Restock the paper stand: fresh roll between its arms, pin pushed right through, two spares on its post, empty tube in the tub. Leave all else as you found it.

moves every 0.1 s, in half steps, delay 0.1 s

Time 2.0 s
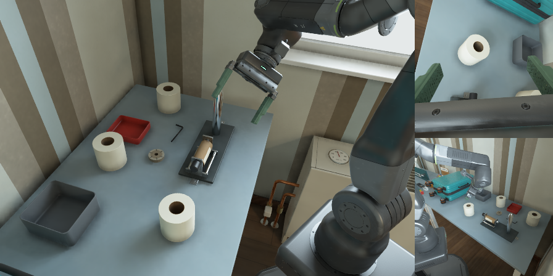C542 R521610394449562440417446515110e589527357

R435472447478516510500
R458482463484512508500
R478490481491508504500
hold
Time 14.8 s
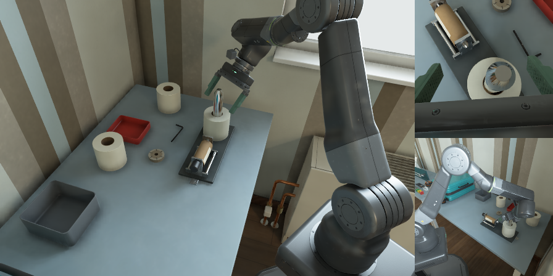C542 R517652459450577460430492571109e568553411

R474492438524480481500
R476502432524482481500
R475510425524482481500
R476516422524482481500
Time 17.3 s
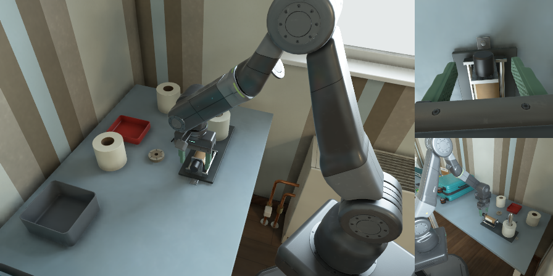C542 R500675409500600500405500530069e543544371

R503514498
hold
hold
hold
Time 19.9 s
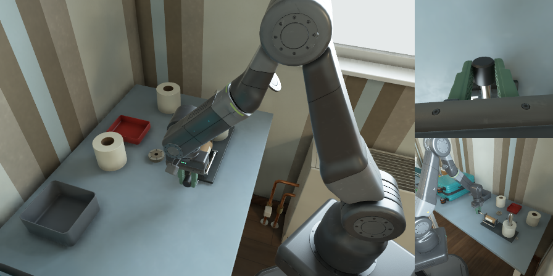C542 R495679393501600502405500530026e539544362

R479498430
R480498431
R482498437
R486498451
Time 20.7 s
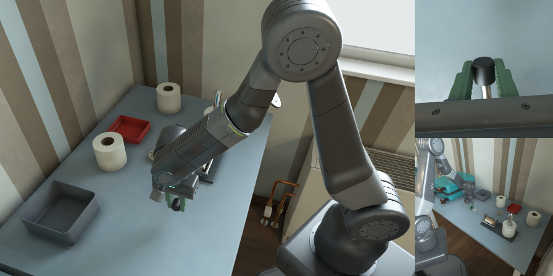C542 R489679373500600500405500530026e537544352

hold
hold
hold
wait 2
R498522487494500502500
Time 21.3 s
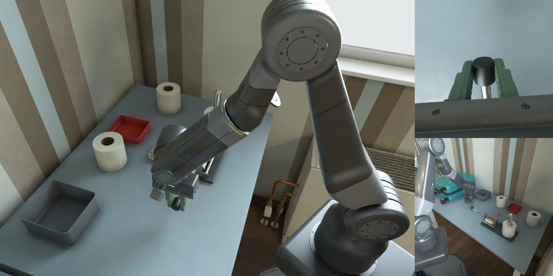C542 R489679374500600500405500530026e537544353

R494546473491500504500
R494552477492500503500
R498544487
R501530494
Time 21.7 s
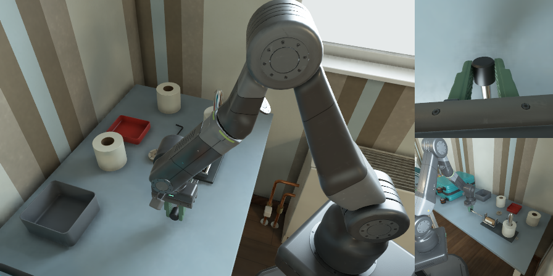C542 R488687370499600495405500530026e531549353

R502516499
R503506501
hold
hold
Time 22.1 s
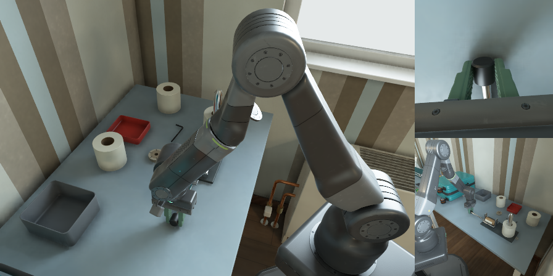C542 R487692369499600495405500530026e528552353

R503498501498500501537
hold
hold
R502500499
hold
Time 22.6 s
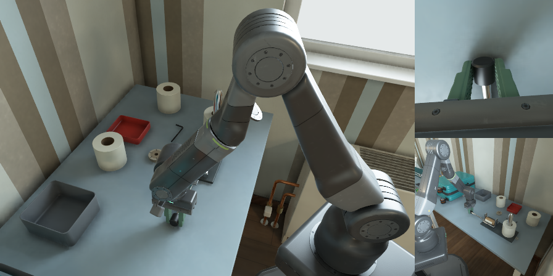C542 R487692369498600495405500530037e528552353

hold
R503494501
R503476501
R502456503
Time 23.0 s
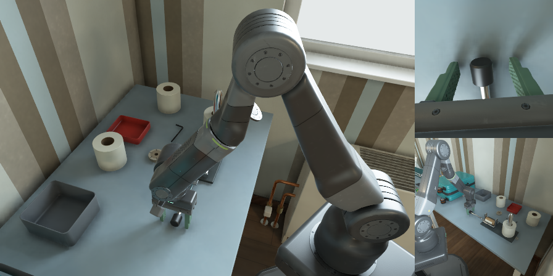C542 R487692369498600494405500530063e528551353

R508444519
R515442540
R522454565502500499500
R527470583
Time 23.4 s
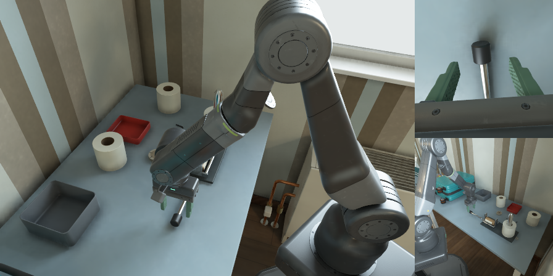C542 R489681374498600494405500530063e537545355

R530478591502500499500
R532478590504500499500
R532476590
R530476591503500498500
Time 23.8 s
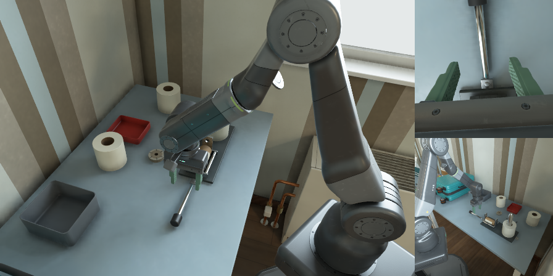C542 R495675393499600496405500530063e542543363

R529478592
R529478589504500499500
R530478583
R527480576504500499500
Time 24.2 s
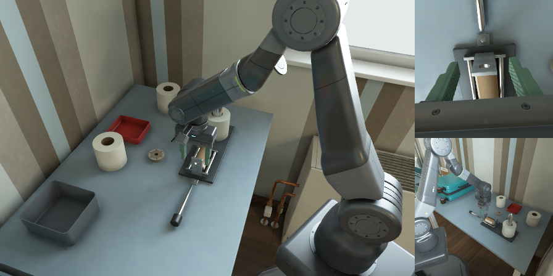C542 R501670413500600498405500530063e547542372

R521486556
R511490534
R505494514
hold
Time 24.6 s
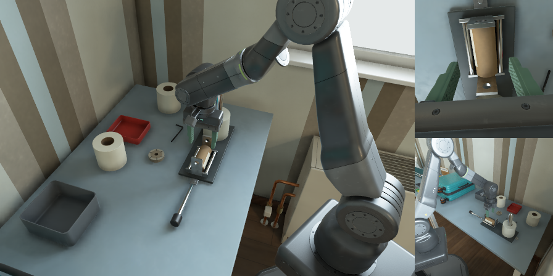C542 R505667426500600499405500530063e549543378

hold
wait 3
R502500496
hold
hold
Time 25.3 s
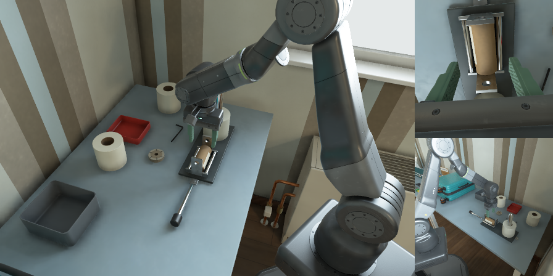C542 R505667426500600500405500530063e549543378

R502498499
hold
R502502499
R502508499
R502522499
R502536499
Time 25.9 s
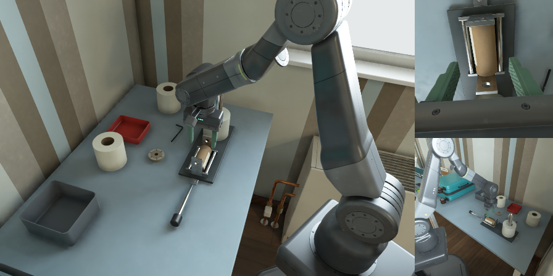C542 R505668426500600500405500530063e549543378

R501548502
R501554502
R502552499
R502542499
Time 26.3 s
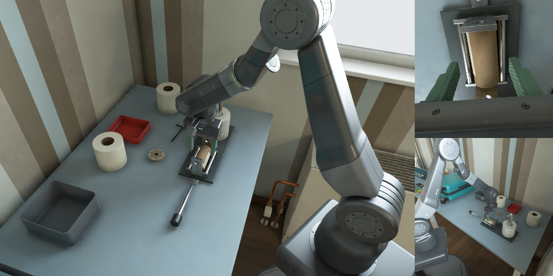C542 R505678426500600500405500530063e543548382

R502530499
R502520499
R502510499
hold
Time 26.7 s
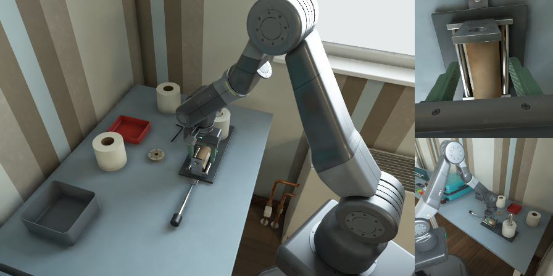C542 R505686426500600500405500530063e539552385

hold
hold
hold
R502498499500500500476
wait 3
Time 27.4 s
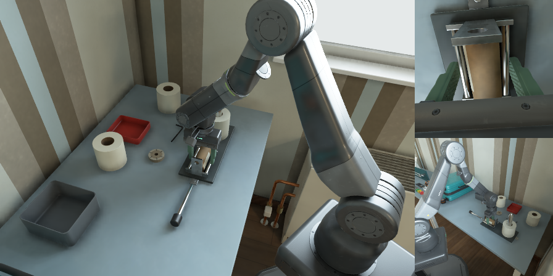C542 R505686426500600500405500530063e539552385

hold
hold
R502494499
R502484499
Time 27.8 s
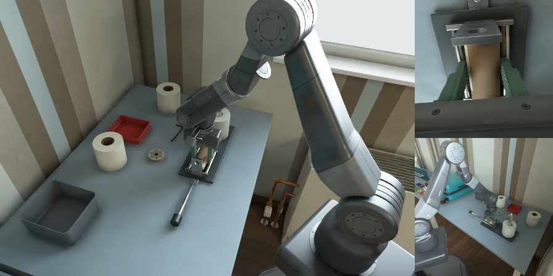C542 R505686426500600500405500530042e539552385

R502466499
R503444501
R503424501
R502410499
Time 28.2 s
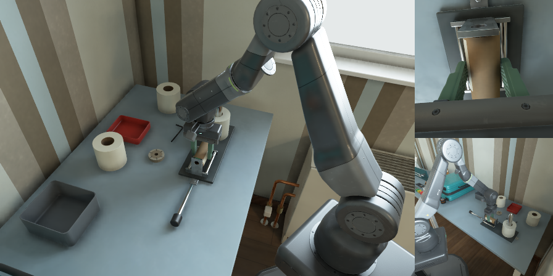C542 R505679426500600500405500530042e543548382

R495410496
R483420490
R464444479
R441474463501500502500
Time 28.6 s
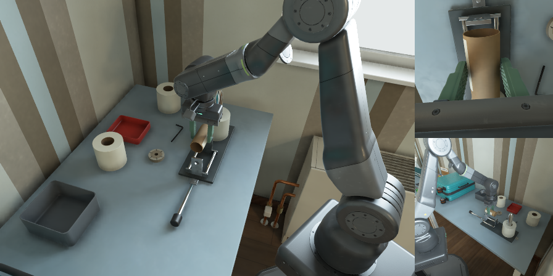C542 R503660425500600500405500530042e552541375

R421496452
R412506449499500503500
R409510448501500504500
R410508445
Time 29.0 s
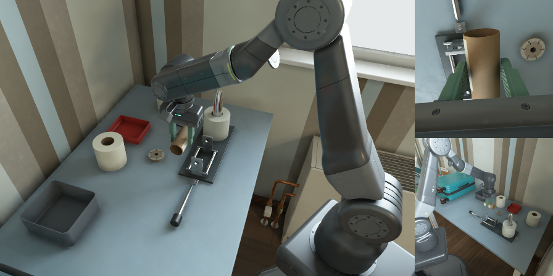C542 R487658416499600500405499530042e546542370

R411508444501500504500
R410508445
R411508447501500504500
R411508447
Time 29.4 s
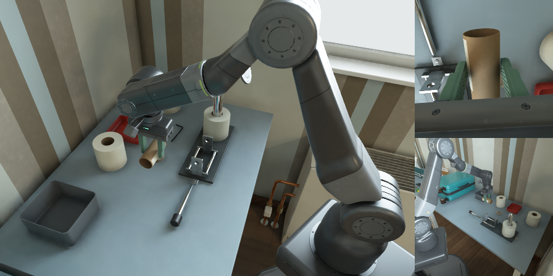C542 R467660404497600501405497530042e535548366

R411508447501500504500
R409508448
R411508447501500504500
R411508447
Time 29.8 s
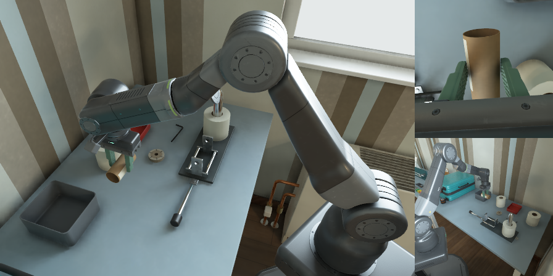C542 R446662392495600502405495530042e523557360

R411508447501500504500
R411508447501500504500
R414506448501500504500
R416506451501500504500
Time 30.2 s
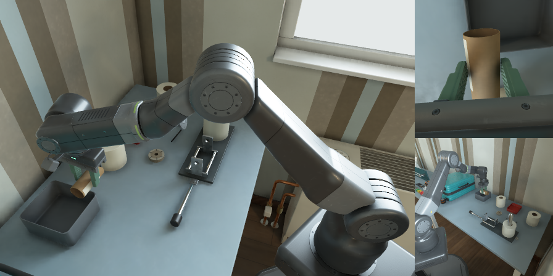C542 R426664380493600502405492530042e512568355

R431506460
R455504473
R475500485
hold
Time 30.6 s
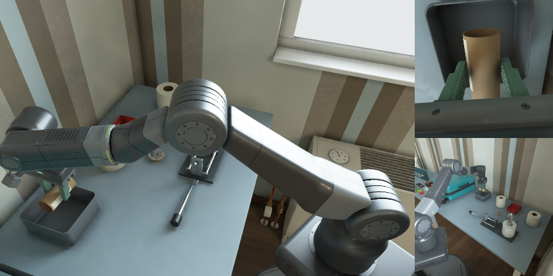C542 R410666371491600503405491530042e503581350

R502498499501500502500
hold
hold
hold
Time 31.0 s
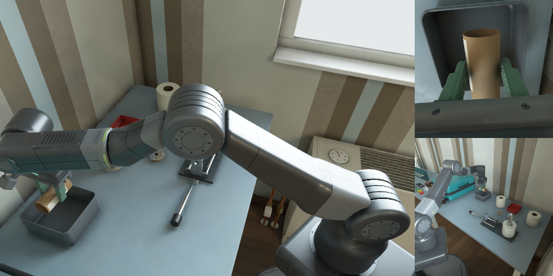C542 R409666370491600503405490530042e502582350

hold
hold
R503496501
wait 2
R503498501
R503500501
R503504501
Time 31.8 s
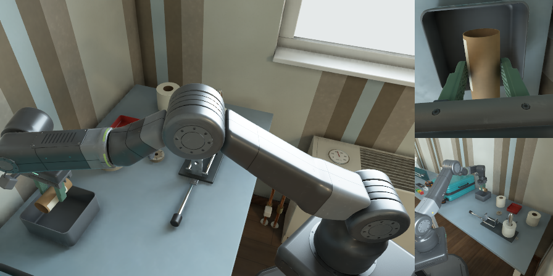C542 R409666371490599503405490530042e502582350

R503512501
R503524501
R503538501
R502552499
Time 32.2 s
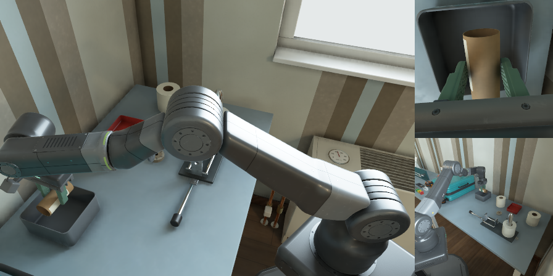C542 R409670371491600503405490530042e501584350

R502560499
R502558499
R503550501
R503536501
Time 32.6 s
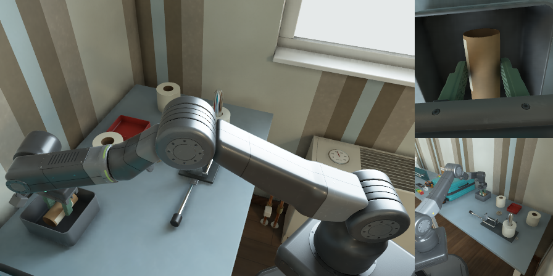C542 R409683371491600503405490530042e499589350

R503520501
hold
R502500499
R502498499
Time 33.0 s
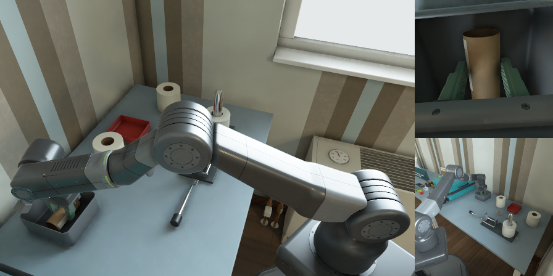C542 R409688371490599503405490530042e497592350

hold
R503498501498500501540
R503498501498500501540
R503498501501500502540
R503498501501500502527
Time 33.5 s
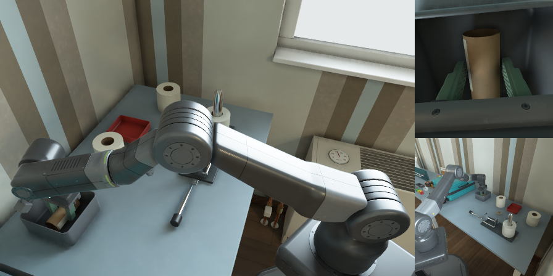C542 R409688371490599502405490530057e498592350

R502496499500500500500
hold
R502496499
R503484501
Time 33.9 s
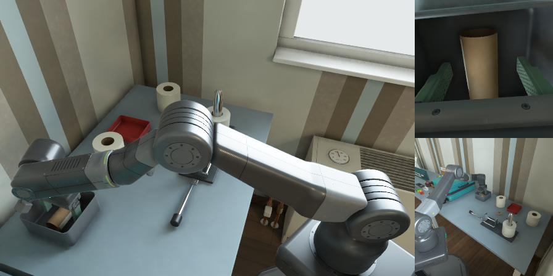C542 R409688371490599503405490530084e498592350

R503470501
R503446501
R505426504498500501500
R508426516492502503500
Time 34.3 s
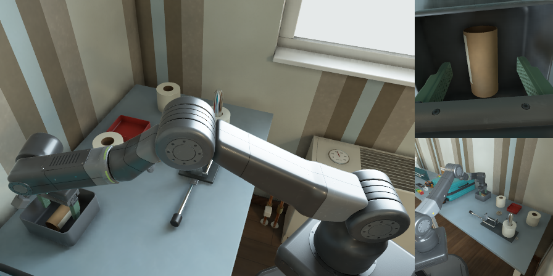C542 R409681371490599503405490530084e499589350

R515442533487504506500
R523464552480506509500
R529480565473508511500
R532490572471510510500
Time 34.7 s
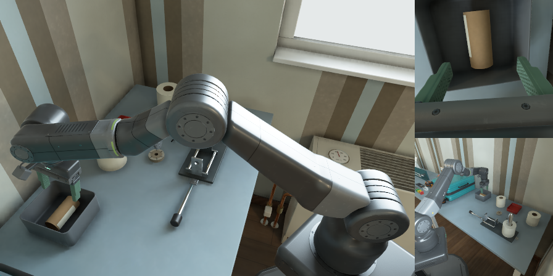C542 R412669378486599494407489534084e504580356

R533492574469510511500
R533490574470510513500
R535490576470510513500
R532490575470510513500
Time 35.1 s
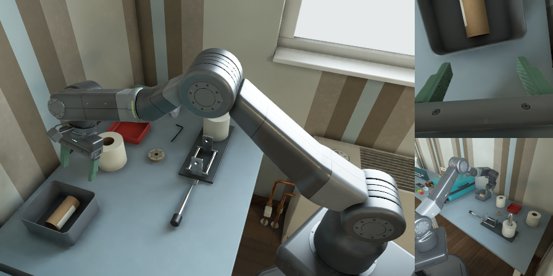C542 R418667394476593473411489543084e510575372

R532490575470510513500
R533490577470508513500
R535490576469508511500
R533490577467510512500
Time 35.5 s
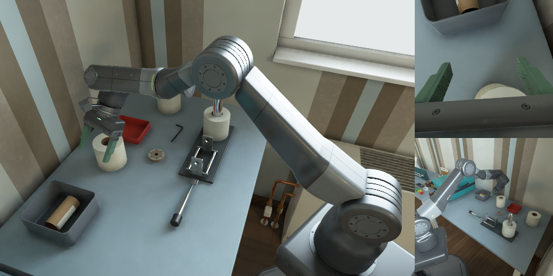C542 R425665411464582455415492552084e515577388

R532488575470510513500
R532490572472508512500
R528490566473508511500
R522492550480506509500
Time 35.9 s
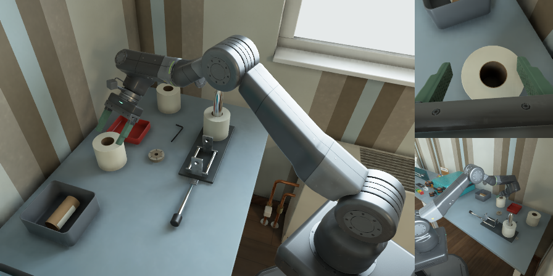C542 R432663428454566441419497559084e520584404

R515494529487504506500
R508496512
hold
hold
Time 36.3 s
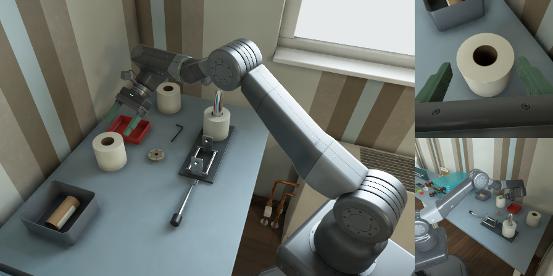C542 R435662436449557436422500562084e523588411

hold
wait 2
R499498498
hold
R501500497
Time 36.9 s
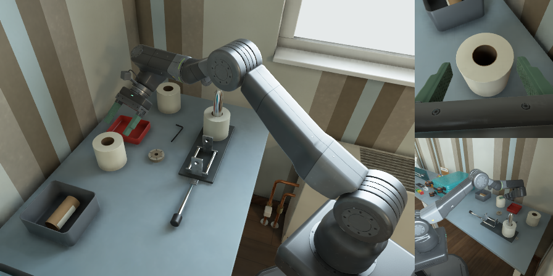C542 R435663435449557436422500562084e523588411

hold
hold
R501504497500500500526
R497512492
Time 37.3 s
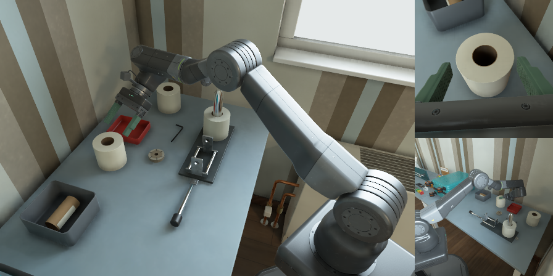C542 R434663435449557436422500562084e523588410

R491526487
R488538482
R483548478
R479554473
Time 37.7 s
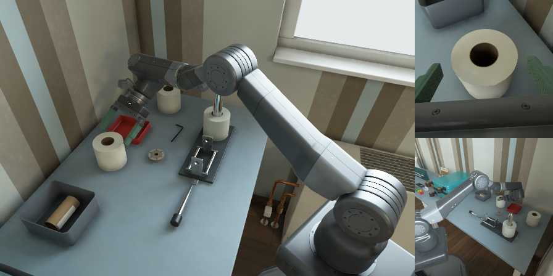C542 R432670432449557436422500562110e521591410

R479552473
R484542477
R489528483
R494516487
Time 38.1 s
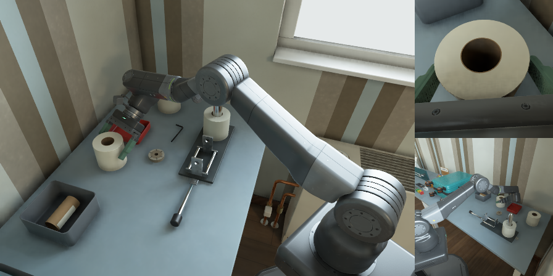C542 R428681427449557436422500562110e516598409

R497506492
hold
hold
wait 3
R503496501
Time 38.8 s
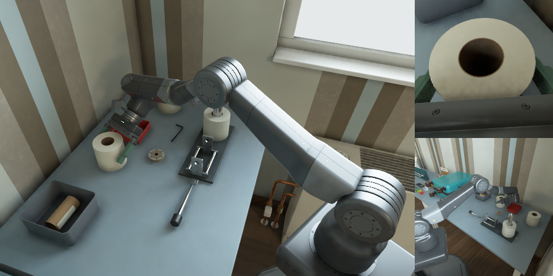C542 R427682426449557436422500562110e515599408

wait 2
R503498501
hold
R502498499500500500476
R502498499
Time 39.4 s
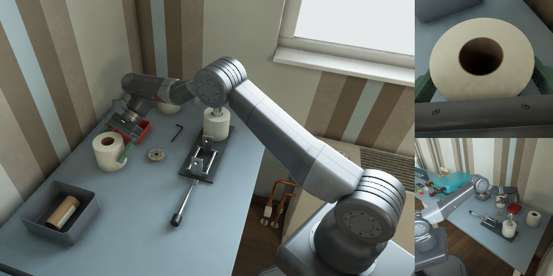C542 R427682426449557436422500562110e515599408

hold
hold
R502496499
R502482499
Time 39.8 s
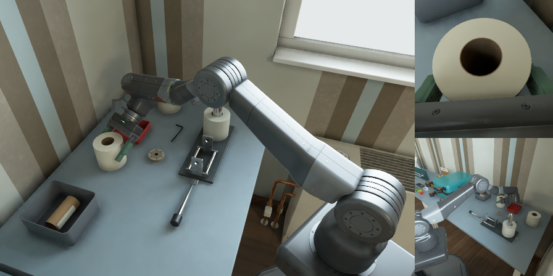C542 R427682426449557436422500562090e515599408

R502464499
R507448500503500498500
R516440499507498496500
R532452497516496492500
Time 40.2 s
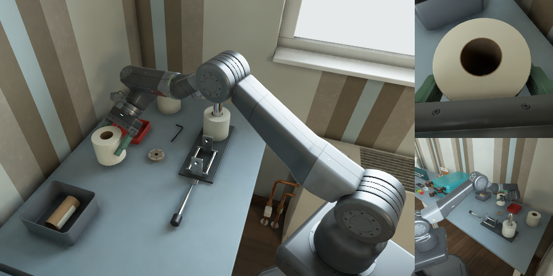C542 R428674426450559437422500562089e517594407

R545474498525494488500
R552486498529494485500
R555490499530494484500
R558490499532492483500
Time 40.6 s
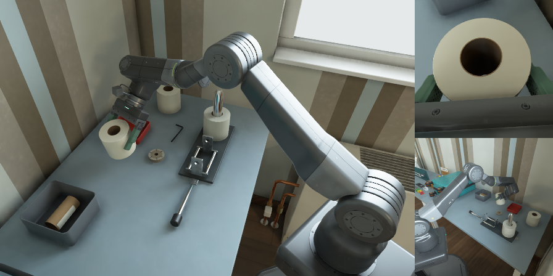C542 R437669426458574447419496559089e521580401

R559490501532492483500
R559492501531494481500
R558492499531494481500
R556490501532494483500
